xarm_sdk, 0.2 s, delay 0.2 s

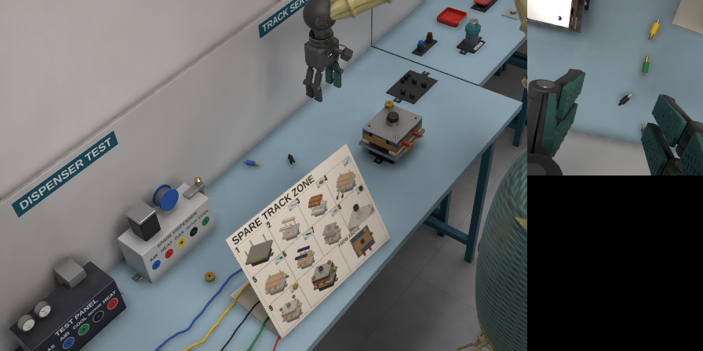R 753 -221 301, 0 0 -100, 18 98 0, 66. Base. Camera -47 1008 1440, 46 -54 -70, -82 -57 -11
arm.set_servo_cartesian([752.7, -221.3, 301.2, 180.0, 0.2, 169.7])
arm.set_gripper_position(503)
base.move(0.0, 0.0, 0.0)

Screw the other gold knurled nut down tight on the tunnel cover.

arm.set_servo_cartesian([725.8, -152.7, 361.7, 179.7, -0.1, 185.2])
base.move(0.1, 0.0, 0.0)
